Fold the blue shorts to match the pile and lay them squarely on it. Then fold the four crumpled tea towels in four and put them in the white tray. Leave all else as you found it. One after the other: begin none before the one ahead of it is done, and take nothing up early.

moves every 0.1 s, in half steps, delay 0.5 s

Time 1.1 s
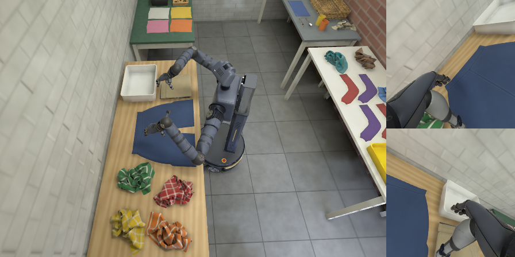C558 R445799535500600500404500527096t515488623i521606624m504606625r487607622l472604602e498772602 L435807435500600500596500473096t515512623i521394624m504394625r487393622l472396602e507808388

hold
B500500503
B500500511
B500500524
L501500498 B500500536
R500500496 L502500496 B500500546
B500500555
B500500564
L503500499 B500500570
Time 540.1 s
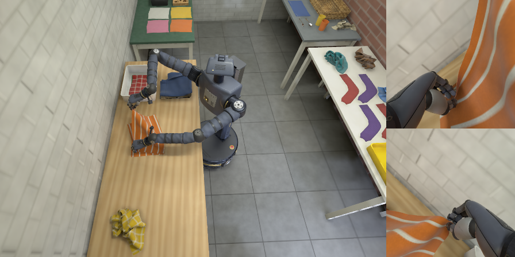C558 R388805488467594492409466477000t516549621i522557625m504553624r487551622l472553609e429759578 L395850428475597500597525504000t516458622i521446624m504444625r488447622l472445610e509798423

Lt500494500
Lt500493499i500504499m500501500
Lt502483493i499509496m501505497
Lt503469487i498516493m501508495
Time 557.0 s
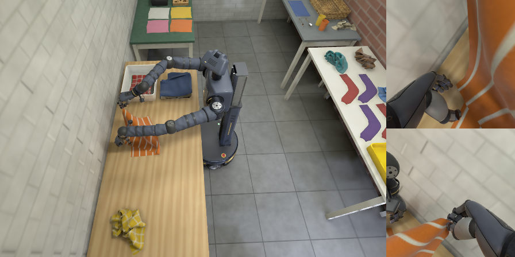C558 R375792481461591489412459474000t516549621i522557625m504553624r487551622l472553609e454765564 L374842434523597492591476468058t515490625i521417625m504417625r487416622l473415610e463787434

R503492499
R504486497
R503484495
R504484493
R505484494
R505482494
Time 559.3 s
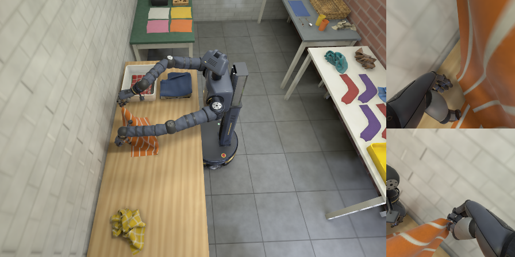C558 R377784479461591489412459474000t516549621i522557625m504553624r487551622l472553609e455761562 L374842434523597492592476468058t515490625i521417625m504417625r487416622l473415610e463787434

R510498476500496500500 L517500475500496500500 B502500480
R512498468500494500500 L521500466500494500500 B502500481
R515498461499494502500 L522500460500494500500 B502500482
R513500460499494502500 L522500460500494500500 B502500485
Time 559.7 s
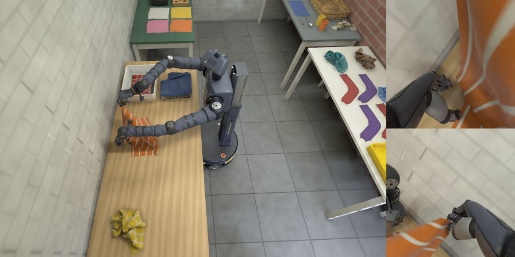C558 R376785481461591489412460476000t516549621i522557625m504553624r487551622l472553609e456762563 L373842437523597492591476466058t515490625i521417625m504417625r487416622l473415610e462787432

R511500465500494500500 L520500465500494500500 B501500489
R508500470500494500500e505494476 L516498468500494500500e517492470 B501500494
R509498473 L514500471
R507498477500498500500 L512498477500496500500
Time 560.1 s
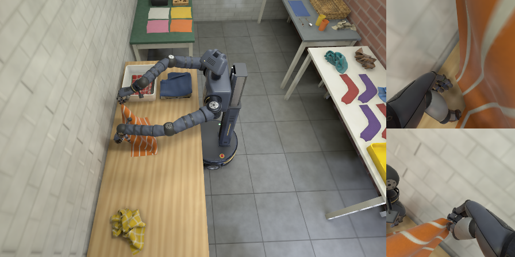C558 R375784485461591490412460477000t516549621i522557625m504553624r487551622l472553609e458762564 L372841440522597491590476465058t515490625i521417625m504417625r487416622l473415610e461787428

R504500484500498500500 L509500482
R502500492
R501500498500498500500 L504498497
hold
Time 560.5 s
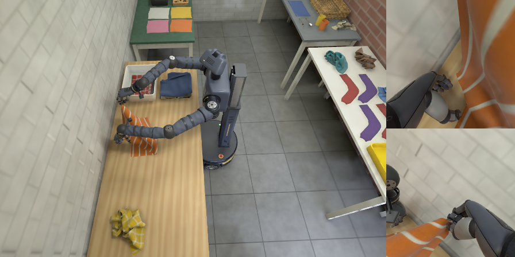C558 R376785482461591489412459476000t516549621i522557625m504553624r487551622l472553609e460762561 L372842438522597491591476466058t515490625i521417625m504417625r487416622l473415610e462786424

hold
L500500500
L499500502
hold
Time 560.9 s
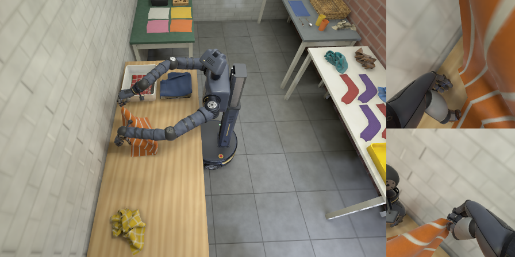C558 R377785479461591489412459475000t516549621i522557625m504553624r487551622l472553609e460762559 L374842435523597492591476467058t515490625i521417625m504417625r487416622l473415610e463786421

L500498500
hold
Lt500499500i500501500m500501500r500501500l500499500
L499500502t500496500i500502500r500503500l500502500
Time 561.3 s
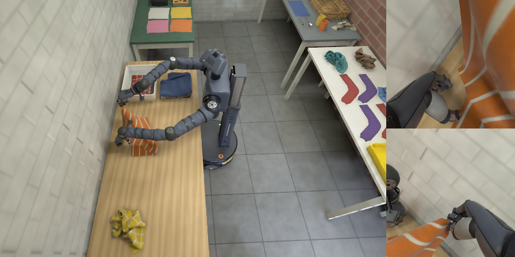C558 R377785479461591489412459474000t516549621i522557625m504553624r487551622l472553609e460762559 L374842434523597492591476467058t515490625i521417625m504417625r487416622l473415610e463786421

L496500504500502500500t501487499i500507500m500503500
L493500510501504503500t500495499i500503500m500501500
L489500513501506503500t501486498i500508499m500505500
L487500513501508503500t500506500i500498500m500501500
L486500515501508503500
L486502515503508504500
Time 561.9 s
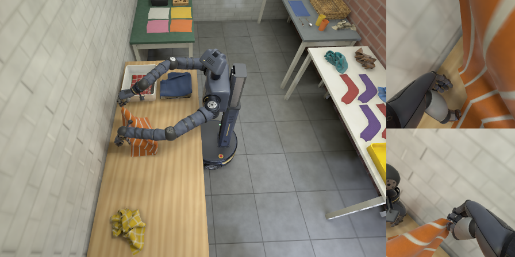C558 R377785479461591489412459474000t516549621i522557625m504553624r487551622l472553609e460762559 L374841434523597492591476467055t515488625i521418625m504417625r487418622l473416610e463786422

L486502515503508504500
L488502516503508504500
L488502516503510504500
L488502514502510505500
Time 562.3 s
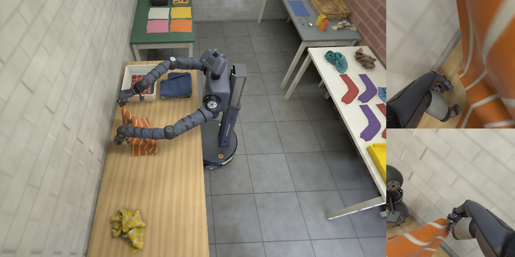C558 R377785479461591489412459474000t516549621i522557625m504553624r487551622l472553609e460762559 L371842437520598491590478462043t516480624i521423625m504421625r487419622l473417610e461787425

L488504516502510505500
L490506515502512505500
L491506518502514505500
L493508514502514505500
